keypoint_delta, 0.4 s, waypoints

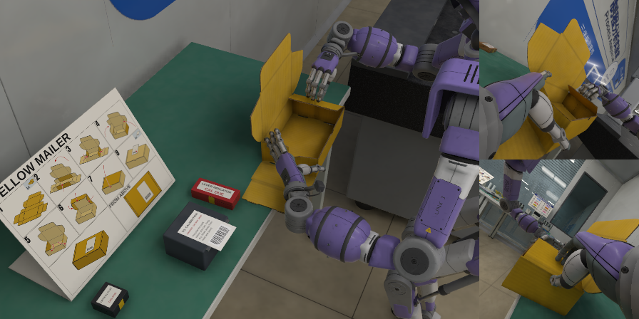R 230 929 1247, -26 81 -52, -36 -58 -73, 33, tips 15 24 124, 21 73 126, 4 71 126, -12 70 121. L 174 955 1032, 57 21 79, 74 28 -61, 96, tips 4 13 121, 27 -143 97, 5 -153 102, -10 -153 86. Base. Camera 1821, 0 69 72, 100 1 0

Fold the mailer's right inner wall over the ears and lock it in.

R491513474498511549497533546t500500500i500498499m500499500r499500500 L499505501503494498501502499t500499501i500500500m500500500r488500499 B500500500
